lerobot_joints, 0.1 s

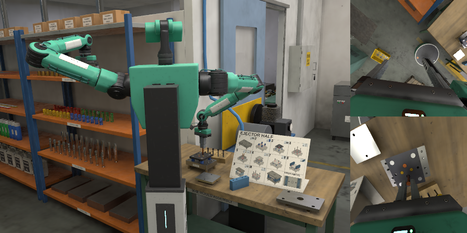R joints 84 37 -123 111 -110 58 -56, 465 -167 151, 0 1 -100, 68 74 1, 12. L joints 42 123 -18 120 125 -100 17, 301 504 642, 0 0 -100, 0 -100 0, 110. Torso joints 867. Base. Camera -1424 -196 773, 97 11 -22, 10 -99 -4
{"right_j1.pos": 83.6, "right_j2.pos": 36.9, "right_j3.pos": -122.7, "right_j4.pos": 110.9, "right_j5.pos": -110.1, "right_j6.pos": 57.6, "right_j7.pos": -56.3, "right_grip.pos": 11, "left_j1.pos": 41.5, "left_j2.pos": 122.6, "left_j3.pos": -18.2, "left_j4.pos": 120.3, "left_j5.pos": 125.1, "left_j6.pos": -99.8, "left_j7.pos": 16.5, "left_grip.pos": 100, "t1.pos": 867.4, "forward.pos": 0.0, "left.pos": 0.0, "turn_left.pos": 0.0}

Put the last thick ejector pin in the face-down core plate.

{"right_j1.pos": 83.0, "right_j2.pos": 36.6, "right_j3.pos": -122.8, "right_j4.pos": 110.3, "right_j5.pos": -110.6, "right_j6.pos": 57.3, "right_j7.pos": -56.2, "right_grip.pos": 0, "left_j1.pos": 41.5, "left_j2.pos": 122.6, "left_j3.pos": -18.2, "left_j4.pos": 120.3, "left_j5.pos": 125.1, "left_j6.pos": -99.8, "left_j7.pos": 16.5, "left_grip.pos": 100, "t1.pos": 867.4, "forward.pos": 0.1, "left.pos": 0.2, "turn_left.pos": 0.0}
